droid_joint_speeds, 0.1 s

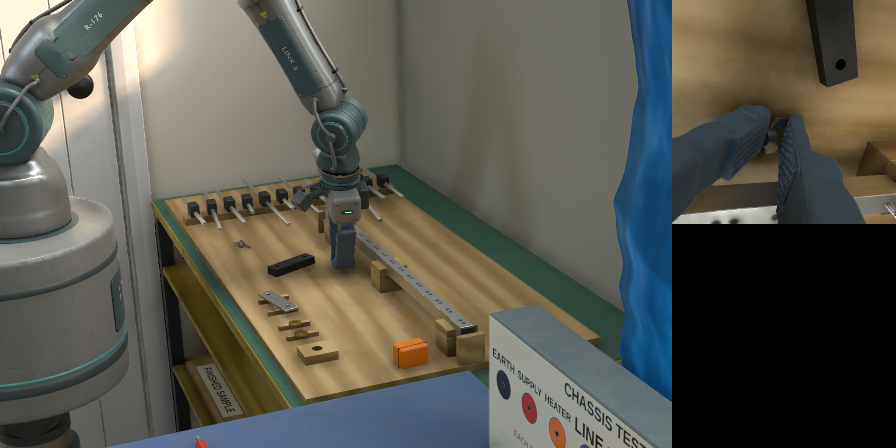R joints 8 43 110 26 30 -28, 541 -18 26, 2 22 -98, 5 97 22, 13. Torso joints 147. Base. Camera 177 -1748 707, 19 92 -33, 97 -22 -5

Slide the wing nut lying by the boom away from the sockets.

[-0.06, -0.02, 0.03, -0.10, -0.05, -0.06, 0.86, 0.000, 0.000, 0.000, 0.00]
